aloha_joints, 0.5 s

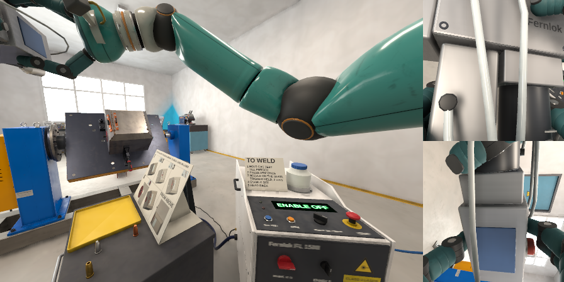R joints 82 20 -27 79 94 -56 -32, 532 171 1212, 7 97 -22, -3 22 97, 61, tips 0 -30 146, 12 39 149, -12 56 147. L joints 82 73 -25 123 -91 97 -12, 449 196 1188, 53 -22 -82, 9 -94 32, 71, tips 0 51 144, 12 -39 146, -12 -36 145. Torso joints 472. Base. Head -20 8. Camera 196 -32 1084, 93 -34 -14, -34 -94 0
[1.426, 1.275, -0.432, 2.150, -1.588, 1.691, -0.201, 0.56, 0.000, 0.051, 0.144, 0.012, -0.039, 0.146, -0.012, -0.036, 0.145, 1.425, 0.357, -0.477, 1.381, 1.645, -0.986, -0.556, 0.48, 0.000, -0.030, 0.146, 0.012, 0.039, 0.149, -0.012, 0.056, 0.147, 0.472, 0.000, 0.000, 0.000, -0.350, 0.140]

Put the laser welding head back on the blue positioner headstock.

[1.453, 1.269, -0.444, 2.142, -1.575, 1.723, -0.197, 0.45, 0.000, 0.023, 0.142, 0.012, -0.016, 0.142, -0.012, -0.015, 0.142, 1.425, 0.359, -0.479, 1.384, 1.642, -0.988, -0.549, 0.36, 0.000, -0.018, 0.142, 0.012, 0.021, 0.146, -0.012, 0.056, 0.147, 0.473, 0.046, 0.070, 0.034, -0.350, 0.140]
